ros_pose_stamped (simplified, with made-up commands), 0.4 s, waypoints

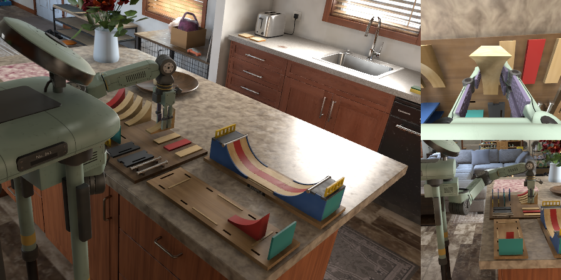R 730 156 75, 1 0 -100, -15 -99 0, 36. Base. Camera -447 -928 837, 73 51 -46, 62 -78 10
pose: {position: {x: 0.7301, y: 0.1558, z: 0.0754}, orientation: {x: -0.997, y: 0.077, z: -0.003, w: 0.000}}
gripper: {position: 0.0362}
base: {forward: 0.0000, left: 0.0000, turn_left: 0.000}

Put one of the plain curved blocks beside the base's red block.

pose: {position: {x: 0.6806, y: -0.0040, z: 0.0792}, orientation: {x: -0.961, y: 0.275, z: 0.001, w: -0.001}}
gripper: {position: 0.0005}
base: {forward: 0.0000, left: 0.0001, turn_left: 0.000}
